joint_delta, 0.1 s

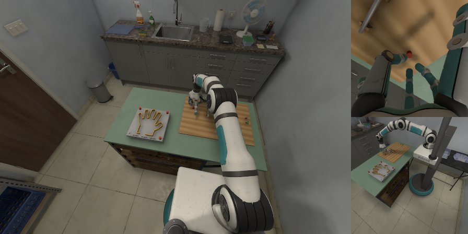R joints -16 68 53 0 58 -67, 745 192 893, 0 0 -100, 13 99 0, 28, tips 0 -22 146, 113 -36 129, 13 18 146, -13 18 146, -112 -37 129. Torso joints 763. Base. Head 12 54. Camera 15 203 1699, 57 12 -81, 20 -98 0

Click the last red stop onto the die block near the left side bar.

R500503496500501505499t500501500i500500500m500499500r501499500l500500500 B500500500
